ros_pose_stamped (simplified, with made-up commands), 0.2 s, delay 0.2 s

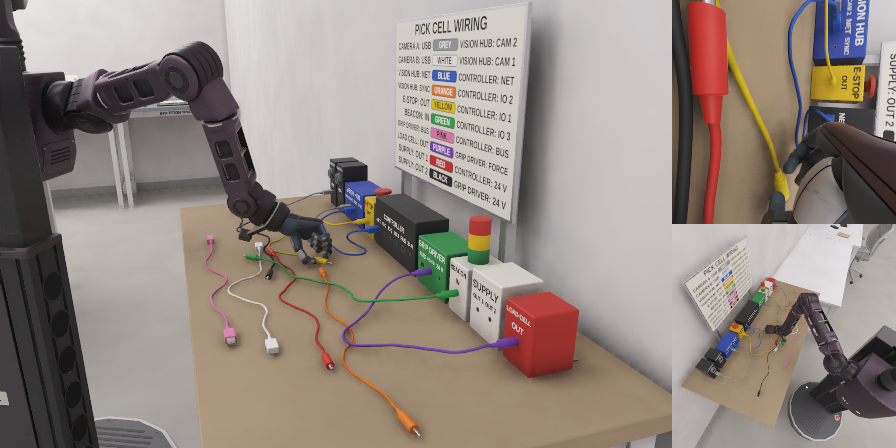R 21 -652 5, -40 -56 -72, 81 -58 0, 11, tips 15 23 91, 14 57 92, 5 37 62, -8 34 55, -18 33 50. Base. Camera -1018 -849 417, 94 15 -30, 15 -99 -2
pose: {position: {x: 0.0212, y: -0.6524, z: 0.0045}, orientation: {x: 0.825, y: 0.425, z: -0.332, w: 0.171}}
gripper: {position: 0.0114}
thumb: {thumb_x: 0.0145, thumb_y: 0.0227, thumb_z: 0.0909}
index: {index_x: 0.0143, index_y: 0.0566, index_z: 0.0916}
middle: {middle_x: 0.0054, middle_y: 0.0367, middle_z: 0.0623}
ring: {ring_x: -0.0081, ring_y: 0.0340, ring_z: 0.0554}
little: {little_x: -0.0179, little_y: 0.0327, little_z: 0.0501}
base: {forward: 0.0000, left: 0.0000, turn_left: 0.000}

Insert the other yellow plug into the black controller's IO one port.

pose: {position: {x: 0.0209, y: -0.6529, z: -0.0010}, orientation: {x: 0.813, y: 0.447, z: -0.327, w: 0.180}}
gripper: {position: 0.0117}
thumb: {thumb_x: 0.0146, thumb_y: 0.0225, thumb_z: 0.0909}
index: {index_x: 0.0144, index_y: 0.0561, index_z: 0.0917}
middle: {middle_x: 0.0054, middle_y: 0.0367, middle_z: 0.0624}
little: {little_x: -0.0177, little_y: 0.0327, little_z: 0.0503}
base: {forward: 0.0001, left: 0.0000, turn_left: 0.001}
